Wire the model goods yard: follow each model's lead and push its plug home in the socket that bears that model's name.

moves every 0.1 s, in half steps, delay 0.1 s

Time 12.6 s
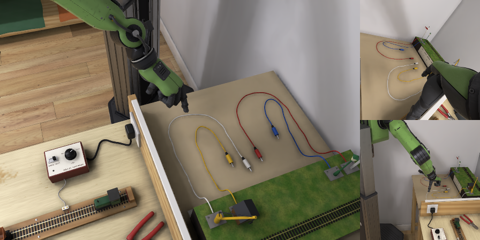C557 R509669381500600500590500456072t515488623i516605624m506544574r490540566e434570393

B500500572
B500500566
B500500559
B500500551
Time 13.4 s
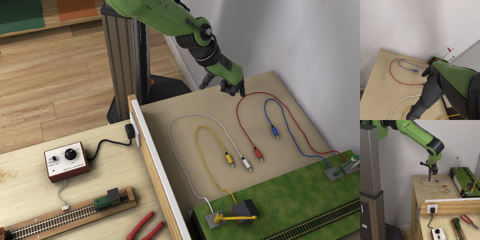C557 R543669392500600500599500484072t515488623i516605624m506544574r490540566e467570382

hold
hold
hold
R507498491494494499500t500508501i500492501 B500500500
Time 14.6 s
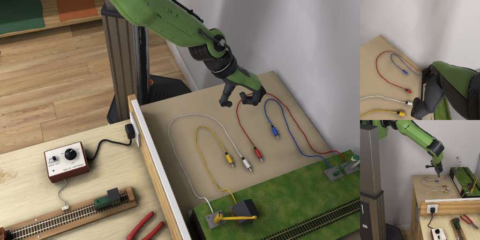C557 R555667374511593466598495518027t516516608i516574608m506544574r490540566e471574382

R531490441465470493500t502510499i501494500
R529490441465470493500t501502500i501496500
R525488442465470493500t500499500i500498500
R524488446467472493500t499499500
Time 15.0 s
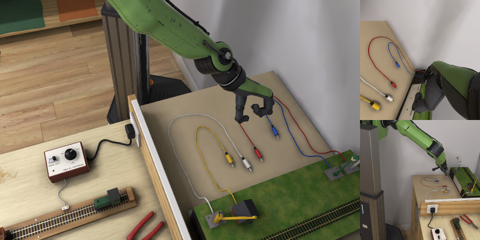C557 R561664361524582448592498540017t517524607i517567608m506544574r490540566e472578383

R518490452471476494500t500503500
R515492465478482496500t500502500
R510494475486488497500t501503498i501495498m500500499r500500499
R505496488492494499500t500502500i500499500m501500500r501500500
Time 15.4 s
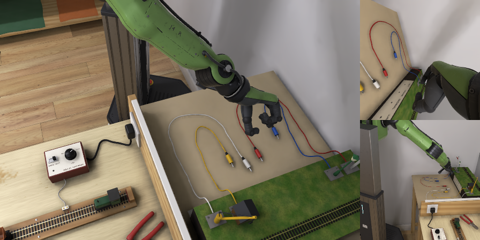C557 R564662353535572440585502552014t517526606i517566608m506543574r490540566e473580384

Rt500504499i500496499m500500499r500500499
Rt500501501i500502501m500500501r500500501
Ri500502500
R500502500
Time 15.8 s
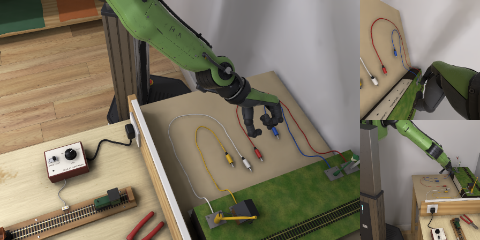C557 R565662352535571439585503553011t517528606i518566608m506543574r490540566e473580384

R500508500t500499500e500510500
R500518500e500520500
R502532500e500532500
R502544500e500546502
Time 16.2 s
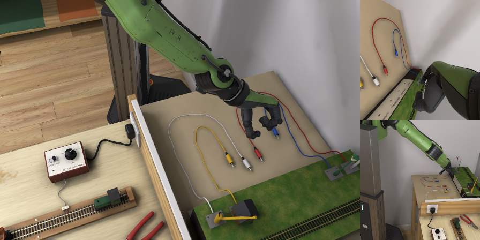C557 R565665352535571439585503553012t517527606i518567607m506543574r490540567e473584384

R502556500e497560506
R500560500e495566510
R500558500e497562508
R502550500e498550502
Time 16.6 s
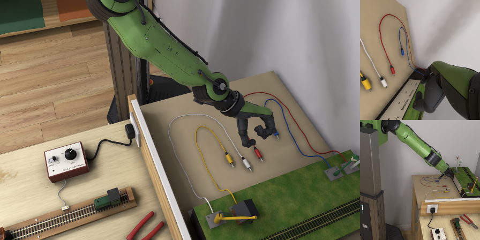C557 R564677352536570438585503552012t517527606i518567607m506543574r490540567e473596385

R504548500e500548502
R504550500e500550502
R502552500e498552502
R502548500e500548500
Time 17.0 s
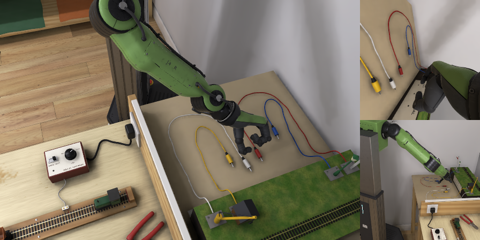C557 R564687352536570438585502552012t517527606i518567607m506543574r490540567e473606385

R502548500e500546500
R502548500e500548500
R502546500e500544498
R502536500e503532492
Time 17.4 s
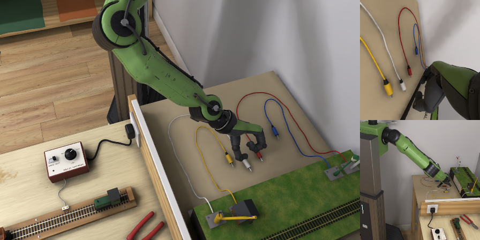C557 R564697352536570439585503552012t517527606i518567607m506543574r490540567e473616385

R502522500e503518494
hold
hold
hold
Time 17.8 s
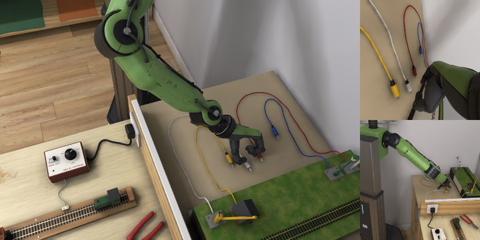C557 R565699352535571439585503553012t517527606i518567607m506543574r490540567e474618384

hold
hold
R500510502500502498500
R498518504500504494500
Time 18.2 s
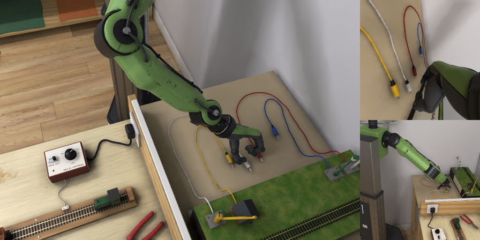C557 R565700352535571439585503552012t517527606i518567607m506543574r490540567e473619384

R498526504500504494500
R498528504500504494500
R498530504500506494500
R500528504500506494500
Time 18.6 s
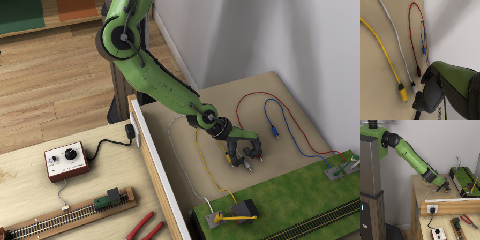C557 R564705353536569437587499549012t517527606i518567607m506543574r490540567e472627389

R498522504
R500516502500502498500
hold
R500504500
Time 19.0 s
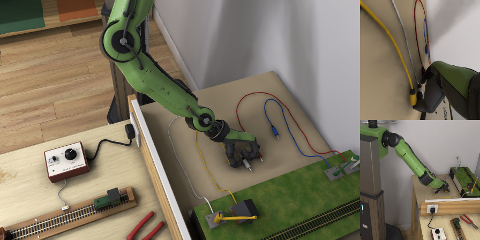C557 R564709353536568436588497547013t516527606i518567607m506543574r490540567e472632393

hold
Rt501504500i500496500
Rt501505500i500495500
hold
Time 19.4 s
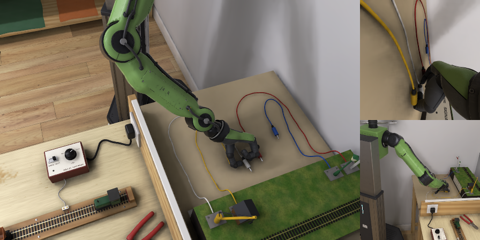C557 R564709353536568436588497547009t516530606i518564608m506543574r490540567e472631393

Ri501495500
Ri501495500
Rt502501500i501495500
Rt501502500i500495500
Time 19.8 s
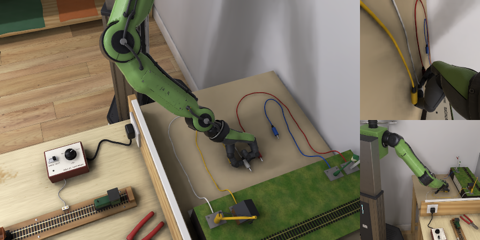C557 R564709353536568436588497547003t516533606i519559608m506543574r490540567e472631393

Rt502503500i499500500
Rt501501499i500498499r500500499
Rt501504497i501495497m500500497r500500497
Rt501507496i502491495
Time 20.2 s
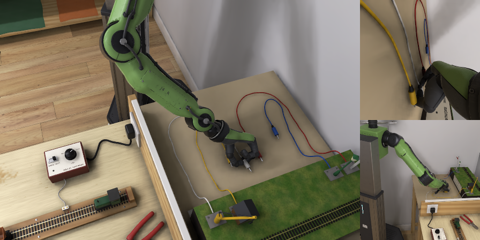C557 R564709353536568436588497547002t517533606i518557608m506543574r490540566e472632393

Rt501505497i501494497m500500497r500500497
Rt501506497i501493496m500500497r500500497
Rt501505498i501494497m500500497r500500497
Rt501502499i501496498m500500497r500500497
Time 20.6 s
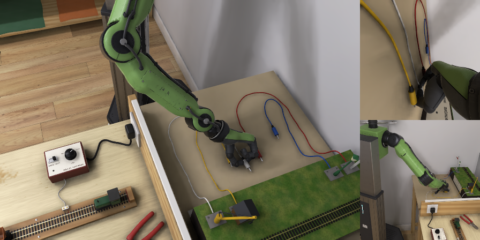C557 R564709353536568436588497547002t517534606i518557608m506543569r490540562e472632393

Rt500503498m500500497r500500497
Rt500504498i501495497m500500497
R502498500t500506497i501493496m500500497r500501497
R504482500502500504500i501492496m500500497
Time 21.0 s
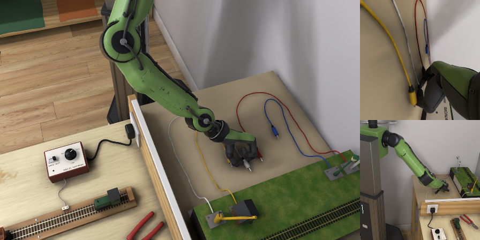C557 R564709353536568436588497547002t517534606i519558608m506544566r490540558e472631393

R508462499504498506500i501493496
R518442499505500508500t501502498i501496498m500501498r500501499
R528428496505502508500
R542420495502506506500r500502499
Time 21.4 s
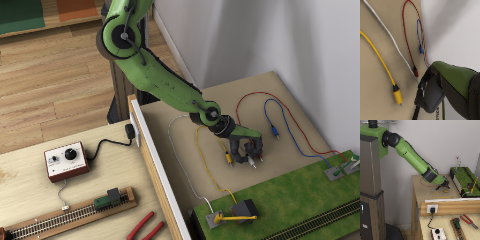C557 R567698353533571438588500547002t518534606i519558608m506544563r490542556e474620385

R549418492502508502500t500502499r500501500
R553428486500508496500
R548440478499508490500
R538460477499506488500
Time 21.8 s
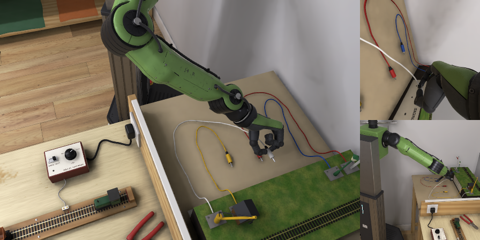C557 R577684350531571437591498542002t518534606i519557608m506544563r490543556e480609378

R524478478499504488500
R511492487
hold
hold
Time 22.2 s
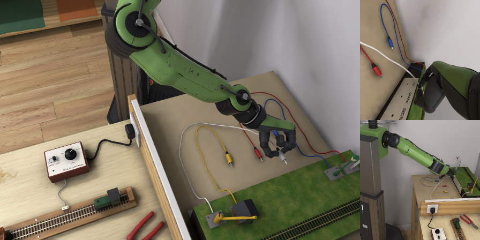C557 R580680347533569436591493540002t518534606i519557608m506544563r490543556e481610379

hold
R500504500
R500518500e498520502
R500534500e500536500
R502550500e498552502
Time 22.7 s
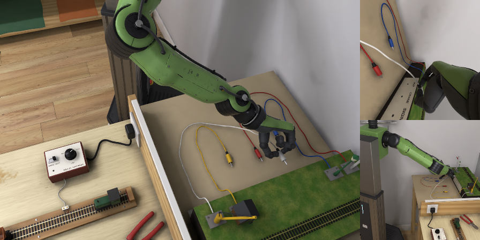C557 R580683347533569436591493540002t518534606i519557608m506544563r490543556e481614379

R502556500t499502499m500500501e497562506
R502558500e497564506
R502550500e498554504
R502542500e502542498
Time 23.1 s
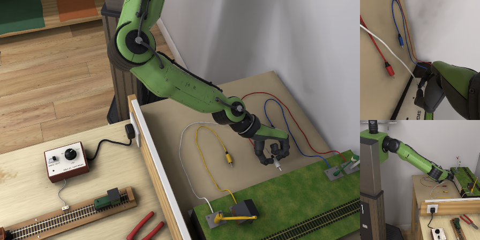C557 R580694347534569436591493540002t517534606i519557608m506544564r490543556e480627380

R502530500e505524492
hold
hold
hold
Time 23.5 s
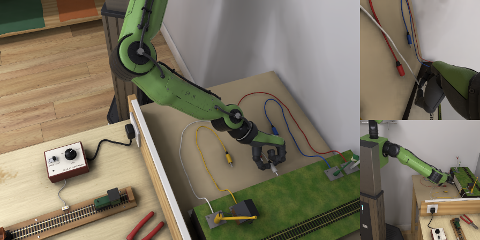C557 R581699346533569436591493540002t517534606i519557608m506545564r490543556e481629379

R498502502
hold
hold
R503498494504500498500
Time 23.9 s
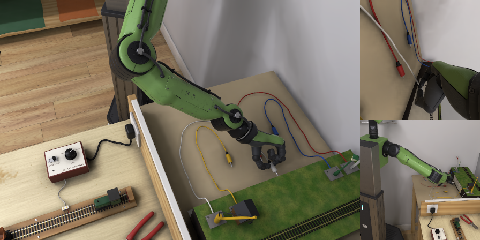C557 R580699347533569436591493540002t517534606i519557608m506545564r490543556e481630379

R503498488505500494500
R505498484505500494500
R503500486503500494500
R505500488501500494500
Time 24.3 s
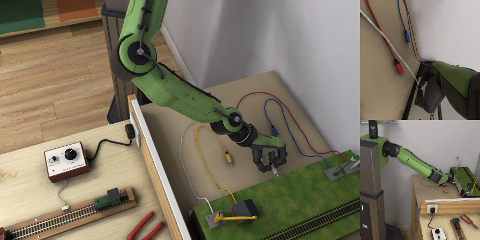C557 R581699344536570438591489540002t517534606i519557608m506545564r490543556e481631379

R505500490501500492500
hold
Rt499502498
R500500498t499503498i501495497m500500499
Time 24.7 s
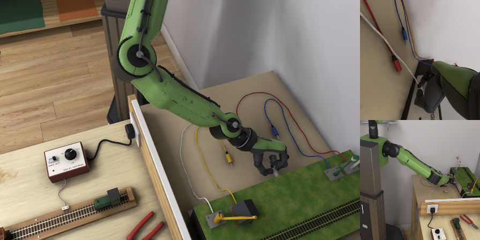C557 R582699343539569439590485540002t517534606i519557608m506545564r490543556e481633380

Rt499504497i501494496
Rt500507496i502491495
R500500496t501514492i503486491m500500501
R501500494502500498500t502520488i504481487
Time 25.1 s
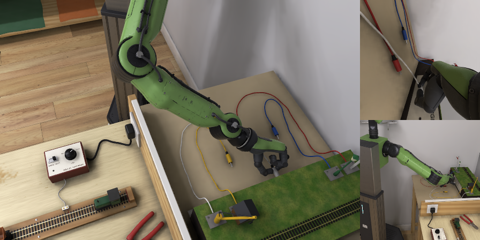C557 R582699343539569439590485540002t517534606i520557607m506545563r490543556e481633380

R501500494m500501500
R499500492t502521487i505479486
R501500492
R499500492500500498500t502522486r500500499
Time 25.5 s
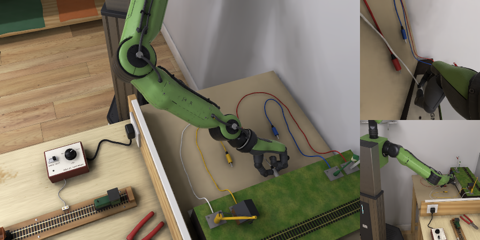C557 R582699342540569440590483540002t517534607i519557607m506545563r490543556e481633380

R499500490
R499500486502500498500
R501502484502500498500
R500502482
